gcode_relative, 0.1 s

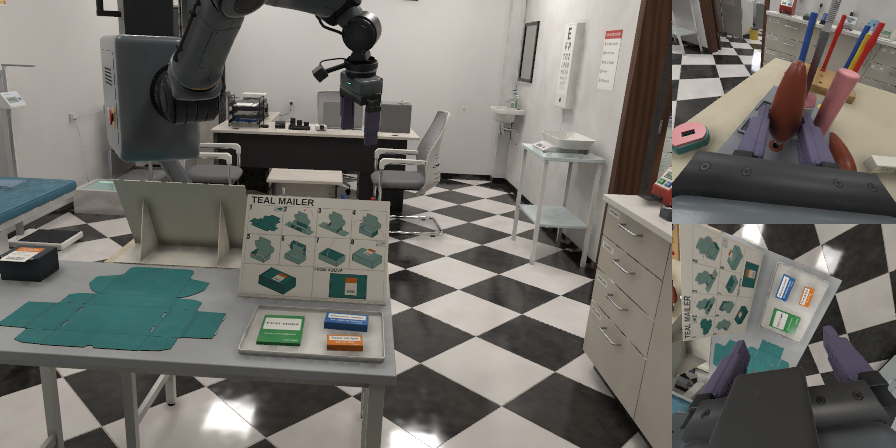R 374 -359 516, 12 19 -97, 2 -98 -19, 94. L 494 491 74, 94 -25 -22, -25 -97 1, 36. Base. Camera -242 -1469 681, 44 85 -28, 89 -45 4

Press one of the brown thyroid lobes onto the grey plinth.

T2 G91 G1 X0.2 Y0.6 Z-0.5 A0.0 B0.0 C0.0 S26.6
